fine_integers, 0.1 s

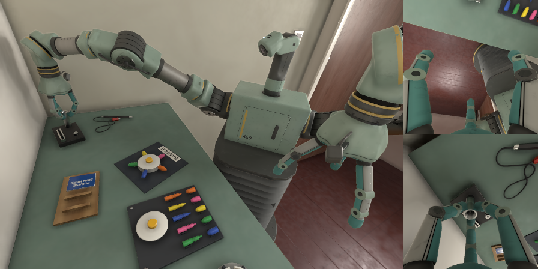R 320 -723 925, 0 1 -100, 10 99 1, 16, tips 0 -17 147, 14 8 146, -13 8 146. L 439 112 1056, 0 0 -100, 0 -100 0, 142, tips 0 82 147, 71 -41 147, -71 -41 147. Base. Camera 770 -53 1324, -80 -22 -57, -32 94 10
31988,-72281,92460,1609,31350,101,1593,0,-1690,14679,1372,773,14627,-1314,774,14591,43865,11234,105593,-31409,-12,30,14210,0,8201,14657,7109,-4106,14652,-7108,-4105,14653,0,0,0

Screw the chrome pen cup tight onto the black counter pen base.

32069,-72306,92485,11341,29269,93,101,0,-471,14081,12,-65,13842,-87,60,13859,43839,11251,105600,-31422,-11,38,14210,0,8202,14656,7110,-4107,14652,-7110,-4106,14652,-5,12,3
